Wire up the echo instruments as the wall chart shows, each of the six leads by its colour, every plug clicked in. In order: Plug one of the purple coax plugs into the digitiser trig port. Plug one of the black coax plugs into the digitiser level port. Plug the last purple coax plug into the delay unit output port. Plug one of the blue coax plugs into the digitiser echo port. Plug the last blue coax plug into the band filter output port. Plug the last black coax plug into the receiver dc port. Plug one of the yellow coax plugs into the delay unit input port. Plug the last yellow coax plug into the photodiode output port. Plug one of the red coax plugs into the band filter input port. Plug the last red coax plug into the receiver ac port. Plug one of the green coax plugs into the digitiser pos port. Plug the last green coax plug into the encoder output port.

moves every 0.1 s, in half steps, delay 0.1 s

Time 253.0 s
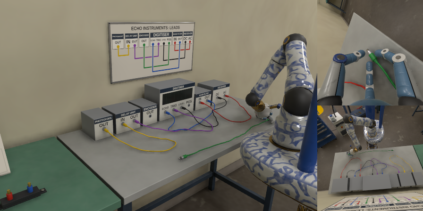C519 R663638609562559552455581462029t500477647i520511646m480511646e655528555

R500500500
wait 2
R500504500t500503500i498499500m502500500
R500508500t500505500i496498500m504498500
R500510500t500505500i496498500
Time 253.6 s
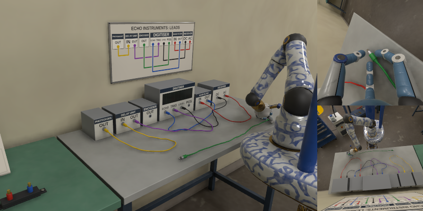C519 R663638609562559552455581462025t500480647i518509646m482509646e655529556

R500512500t500505500i495499500m504500501
Rt500505500i495500501m504500501
Rt500505500m504501501
Rt500505500i495501501m505501501
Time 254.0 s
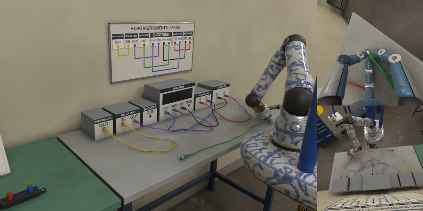C519 R663639609562559552455581462013t500486647i514504646m486504646e655530556

Rt500505500i499503500m505501500
Rt500505500m501504500
Rt500501499i497502499m503502499
Rt500506497i489498496m510498496
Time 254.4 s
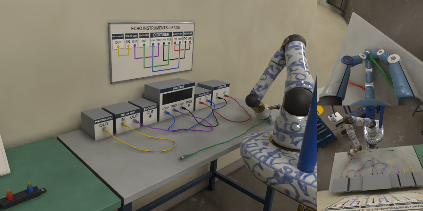C519 R663639609562559552455581462009t500490647i513504646m487504646e655530556

Rt500511493i483493491m517494491
Rt500515492i479491488m521492488
R500504500t500514492
hold
Rt500512493
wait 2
R500500500
R498492500
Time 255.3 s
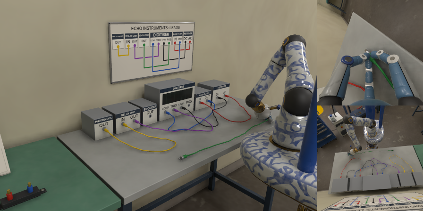C519 R663639609562559552455581462006t500492645i512503646m488503646e655530556

R494476498500498500500
R490458498500494500500
R478442501500488500500i479492488m521492488
R466432504500482500500
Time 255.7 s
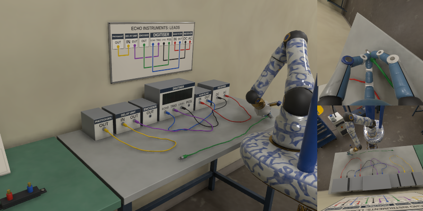C519 R660631609559559555457581460005t500493645i512503646m488503646e653522551

R450426506500474500500
R440428509500468500500
R430446509500466500500t500509495i478492487m521493487e488458455
R424466509500464500500
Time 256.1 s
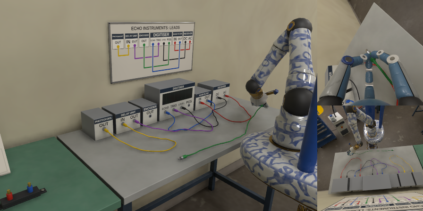C519 R647617611546558567467581452005t500494645i512504646m488503646e649510540

R418482510500464500500
R416492508500464500500
R416496510500464502500
R416498510500464502500
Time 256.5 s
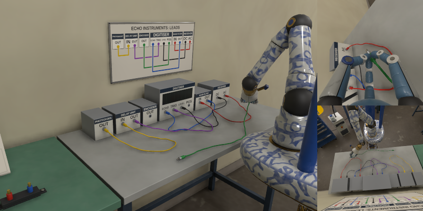C519 R629614614526559577481581444005t500493645i512504646m488503646e646509538

R416500510502462500500
R414500510502462500500
R416500510500464502500
R416500510500464502500
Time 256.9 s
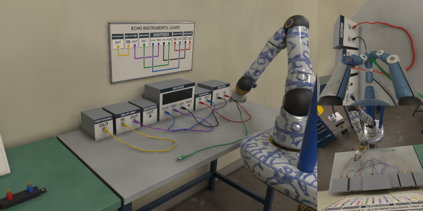C519 R609614616504558581497581442005t500493645i512504646m488503646e645510540

R416500510500462500500t500508496i477493486m522494487
R416500512500462500500
R416500512500462502500
R416502512500464502500
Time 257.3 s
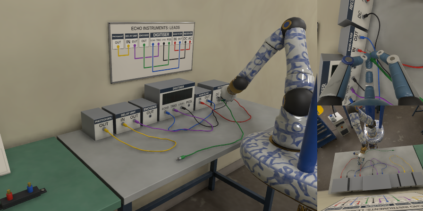C519 R590614618481558579513581443005t500494645i512504646m489503646e644513544

R416508512500464502500
R416516512500464502500
R420530512500464502500
R428542511500466500500
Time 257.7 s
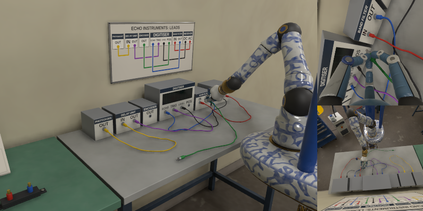C519 R571618621461558571528581449005t500494645i512504646m489503646e643520551

R442546511500474500500
R456546508500480502500
R468538505500486502500
R478528505500490502500
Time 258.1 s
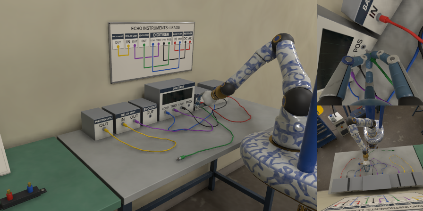C519 R560627622450558564535581454005t500494645i512504646m489503646e642531560

R490516502
hold
hold
Rt500507496i477494486m523495486
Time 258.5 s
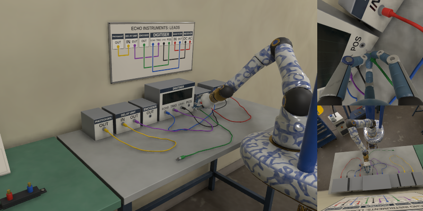C519 R558629623448558563536582455005t500494645i512504646m489503646e643534561

hold
R498498504502500500500
R496496506504500502500
R494498508t500506497
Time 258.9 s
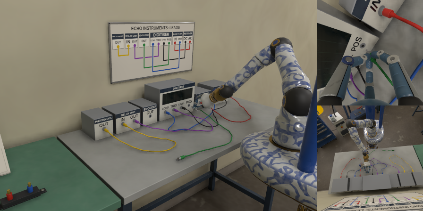C519 R558628623448556564536583456005t500494645i512504646m489504646e643534562

R494498508504500502500
R494498506i476494486
R494498506502498502500
R494498506
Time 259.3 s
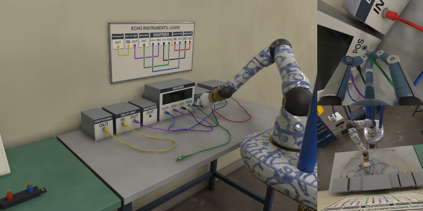C519 R557628625447554565535584458005t500494645i512504646m489504646e643536563

R494498506
R494498506
R494500506
R494500506
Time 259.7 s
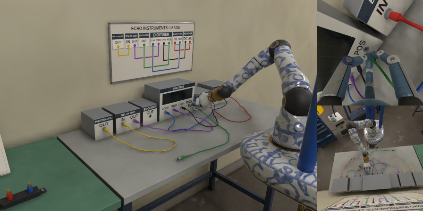C519 R555628627447554565535584458005t500494645i512504646m489504646e642537563

R494500506t500505497i476494485
R496500506
R496498506
Rt500505498m524494486
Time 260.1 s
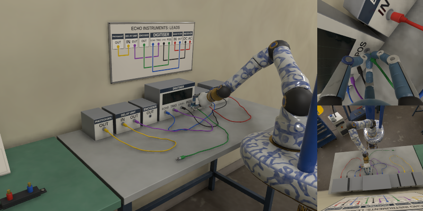C519 R555628628447554565535584458005t500494644i511505646m488504646e641537563

hold
hold
R494500506
R492500510t500504498
R491502512
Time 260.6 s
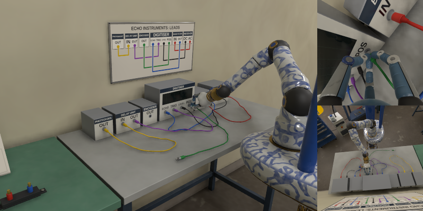C519 R554628628447554565535584458004t500494645i512505646m489504646e641537563

R489502513
R487500515
R487500517
Rm524494485
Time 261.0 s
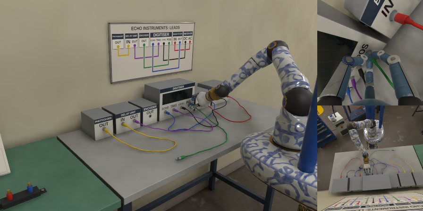C519 R553628629447555564535584458004t500495644i512506646m489505646e639537564

R492502510
R496502506t500508494i480489488m519489488
R500502500
R502502498t500508495
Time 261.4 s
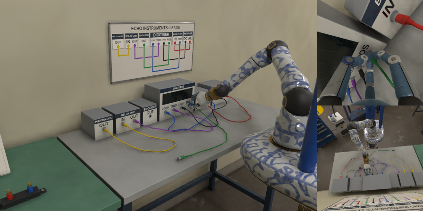C519 R553628629447555565535584458004t500496643i512506646m488505646e640537564

R504500496m520492488
Ri480491488m520493489
Rm519497490
Rm519494489
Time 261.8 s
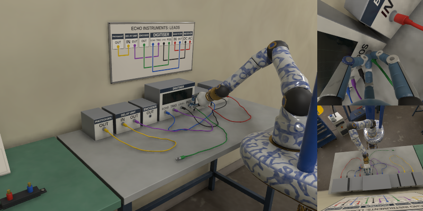C519 R553628629447554565535584458001t500496643i510502645m489502645e640537564

hold
Ri482493489m518493489
Rt500503498i487496493m513496493
Rt500494501i497502498m503502498
Rt500488503i504506501m496506501
Rt500488503i505507501
Ri505508502m496507502
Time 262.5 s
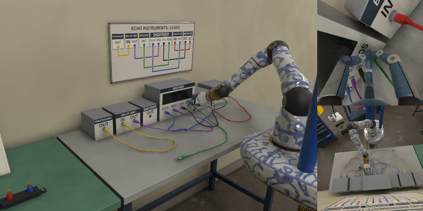C519 R554628629447554565535584458012t500486645i513505645m487504645e640537563

R502500498t500495501i504507502m496507502
R510494490t500493501i506505501m493507501
R519484479500498500500i505502500m495504500
R527466471500492500500t500496500m497501500
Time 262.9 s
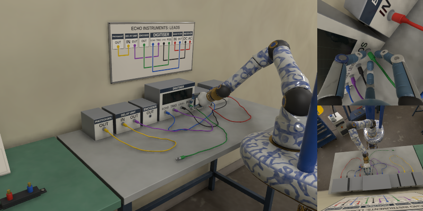C519 R556626626446554565535584458028t500478647i519512647m481512647e643535562

R528452463500486500500i501500500
R528440449500476500500
R523438435498468500500
R510456417498464500500
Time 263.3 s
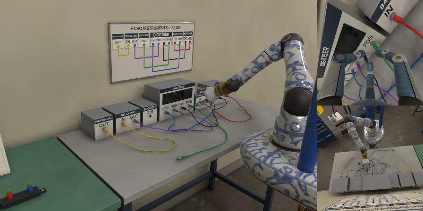C519 R561615615437555555541584465030t500477647i520512647m480512647e656526554

R496480404498464500500
R483496401498464500500
R479500399498464500500
R477502397498466500500
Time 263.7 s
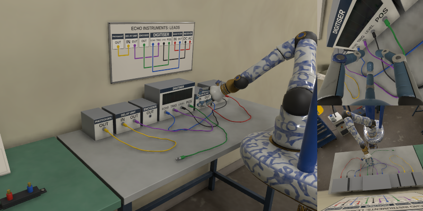C519 R558612593425556537550583476030t500477647i520512647m480512647e665526550

R475504397498466498500
R471504399498464498500
R469504401498462498500
R467504399498462500500
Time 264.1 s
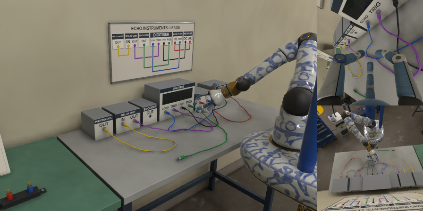C519 R552613570420557516556582489030t500477647i520512647m480512647e667528550

R465504399500462500500
R463504400500464498500
R463504402498464498500
R464502404498466498500
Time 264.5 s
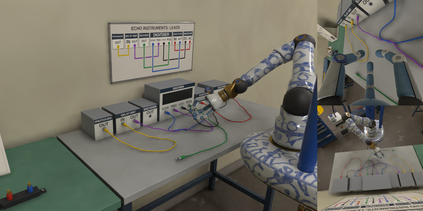C519 R544614548419558494558581504030t500477647i520512647m480512647e661530554

R464502404500466498500
R463504402500468498500
R467506401500470498500
R470514403500470500500
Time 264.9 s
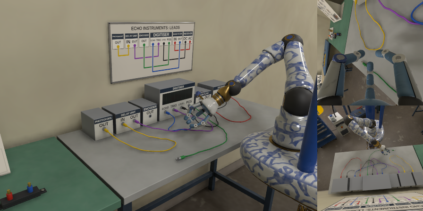C519 R537615526423559476557580518030t500477647i520512647m480512647e648529558

R472528407500470500500
R476548421500472498500
R485560435500474500500
R502554450500480500500e451544520
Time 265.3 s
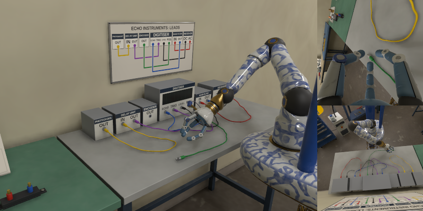C519 R532625508430559460551580530030t500477647i520512647m480512647e632538564

R518542461500486500500e470526511
R523526471e486512505
R521514479500498498500
R514506489500498498500
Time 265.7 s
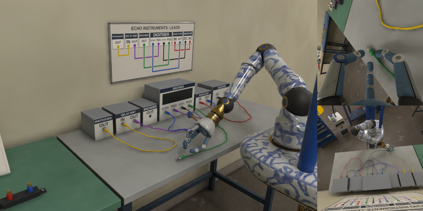C519 R536631501433559456549580533030t500477647i520512647m480512647e628541565

hold
hold
hold
R498498500
R496500498
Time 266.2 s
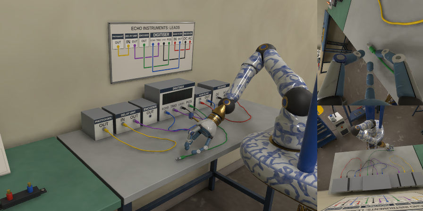C519 R536631500434560455550580533030t500477647i520512647m480512647e628541565

R492500494
R490500492500502500500
R492500492
R492500494
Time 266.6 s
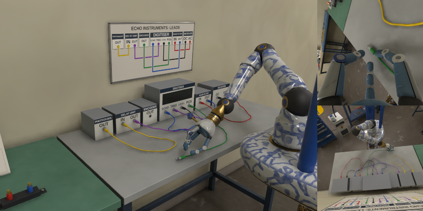C519 R534632499433560455550580533030t500477647i520512647m480512647e625541565

R490500494
R490502494
R492502494
R492502494500502500500
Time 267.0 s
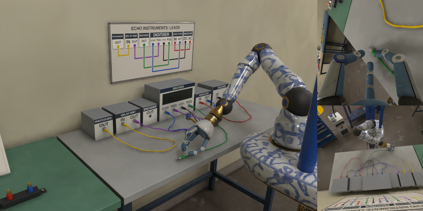C519 R532632498433560456550580533030t500477647i520512647m480512647e622541564

R492504494
R492506494
R494508496
R494508496
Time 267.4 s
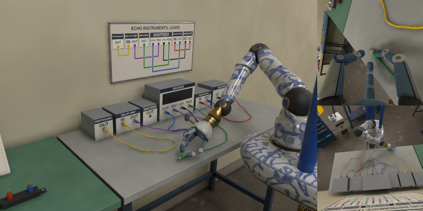C519 R531633497433560456550580532030t500477647i520512647m480512647e618542564

R494508496
R494508496
R496508496
R498508498
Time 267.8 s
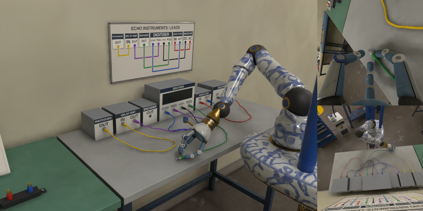C519 R529635496433560456550580532030t500477647i520512647m480512647e616543564

R500508500
R500508500
R500508500
R500506500
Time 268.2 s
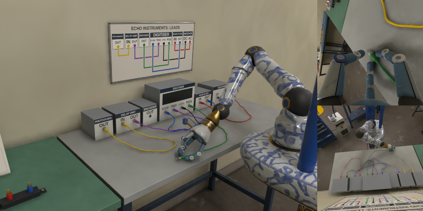C519 R529637496433560456550580532030t500477647i520512647m480512647e615545565

R500506500
R500508500m500501500
R500498500
Rm500504500
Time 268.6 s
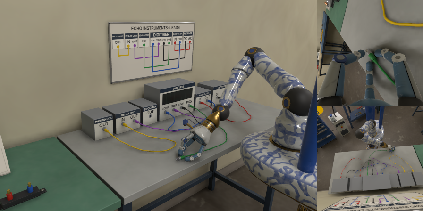C519 R529638496433560456550580532028t500477647i520509646m480509646e615545565

hold
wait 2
Ri500502500m499502501
R500502500t500504500i496498500m503499501
R500504500t500505500i495498500m503498501
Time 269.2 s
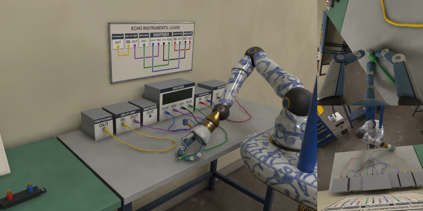C519 R529637496433560456550580532028t500478647i519511647m481511646e615545565

R500508500t500505500m504498500
R498510500t500505500i495498500m505498500
R498510500t500505500i495499500m505499500
Rt500505500i496500501m505500501
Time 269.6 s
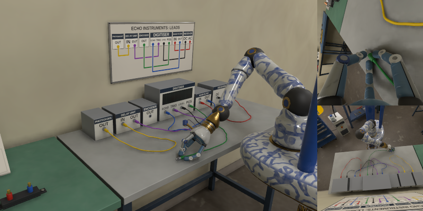C519 R529639496433560456550580532014t500484647i514505646m485504646e615547565

R500506498t500505500i498502501m502503501
Rt500505500i500504500m500504500
Rt500505500i500504500
R498504498500500500500t500502499i495501499m505502499
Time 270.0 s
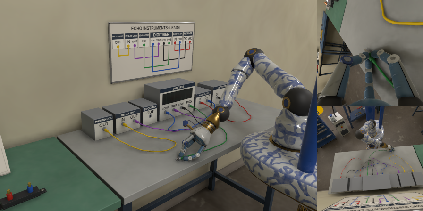C519 R529639496433560456550580532010t500490647i513504646m486504646e615547565

Rt500507495i488497495m512497495
Rt500512492i481492490m519493490
Rt500514492i480492488m520492489
Rt500513493
Rt500512493m519493489
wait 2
R500498500
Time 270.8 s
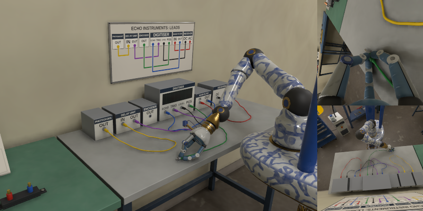C519 R529639496433559456550580532006t500491645i512503645m488502645e615547565

R500492502
R500476506500502500500
R499458512500504500500t500509495i480493488m520493488
R493442522500510500500
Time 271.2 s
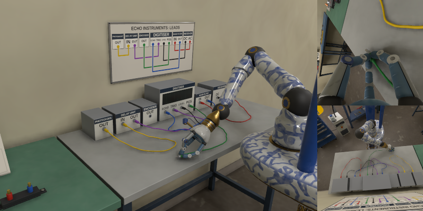C519 R529634497432560457551580532005t500493644i512503646m488503645e617542564

R488432535500518500500
R484428549500526500500
R481432557500532502500
R479450561500536502500
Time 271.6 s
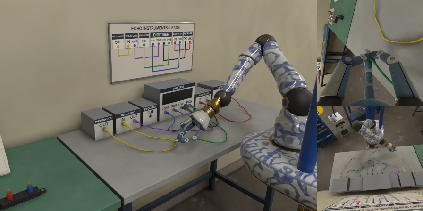C519 R526619508425560471556580522005t500493644i512503646m488503645e625527557

R477468563500536502500t500508496i479493488m521494488
R475482567500538502500e489464468
R475492567500538500500
R473498565500536500500
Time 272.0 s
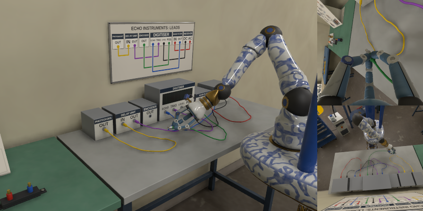C519 R520614523420560492559580505005t500493644i512504646m488503646e623519550

R475500565502536500500
R477500565502538500500
R477500563502538500500i478493487
R475500563502538500500
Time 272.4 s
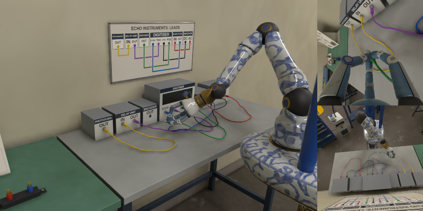C519 R515614538421559514558580489005t500494644i512504646m488503646e616517546

R475500565502538500500
R475500565502538500500t500507497m522494487
R475502565502538500500
R473508565502538500500
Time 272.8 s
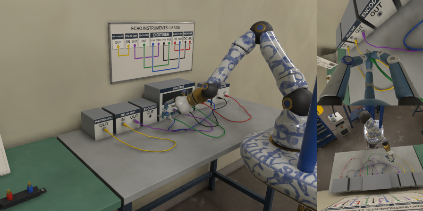C519 R510614553428559536553581474005t500494644i512504646m488504646e608517542

R471516565500538500500
R471528565500536500500
R473538561502534500500
R478548549502528498500
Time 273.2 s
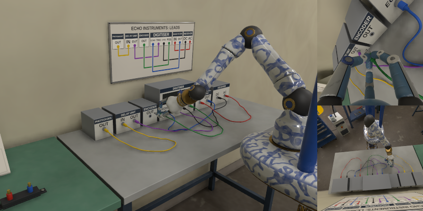C519 R504620568439559554543581460005t500494645i512504646m488504646e597524543

R484550537502522498500
R489542527502516500500
R493532518502510500500
R496516508
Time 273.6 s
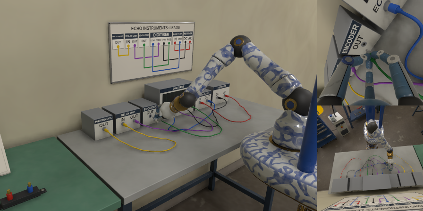C519 R501629574447559561539581456005t500494645i512504646m488504646e590533546

Rt500506497i477494487m522495488
R500500500500500500500
hold
Rt500505497i477494486m522494487
R498500502502502502500
